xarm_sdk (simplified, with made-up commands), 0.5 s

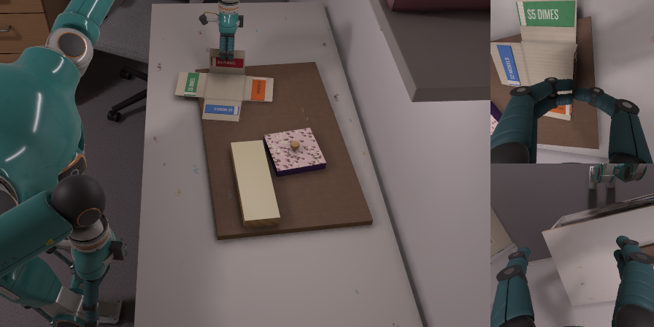R 336 -350 265, 0 0 -100, 0 100 0, 126, tips 0 -75 146, 12 74 147, -12 74 147. L 438 529 84, 1 -16 -99, -2 99 -16, 0, tips 0 10 128, 12 -5 131, -12 -5 131. Base. Camera 584 -793 1106, -4 66 -75, 99 10 4
right.set_servo_cartesian([335.5, -350.3, 265.4, 180.0, 0.0, 180.0])
right.set_gripper_position(850)
right.move_thumb(0.0, -74.9, 145.6)
right.move_index(11.5, 73.6, 146.7)
right.move_middle(-11.5, 73.6, 146.7)
left.set_servo_cartesian([438.0, 528.6, 83.6, -170.7, 0.3, -178.6])
left.set_gripper_position(0)
left.move_thumb(0.0, 9.5, 127.7)
left.move_index(11.5, -4.7, 130.7)
left.move_middle(-11.5, -4.6, 130.5)
base.move(0.0, 0.0, 0.0)

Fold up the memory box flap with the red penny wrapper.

right.set_servo_cartesian([335.6, -350.6, 265.1, 180.0, 0.0, 180.0])
left.set_servo_cartesian([482.0, 525.3, 86.2, -171.0, 0.3, -209.2])
left.move_thumb(0.0, 1.3, 122.3)
left.move_index(11.5, -1.0, 128.5)
left.move_middle(-11.5, -0.7, 129.4)
base.move(-0.1, 0.1, 0.0)
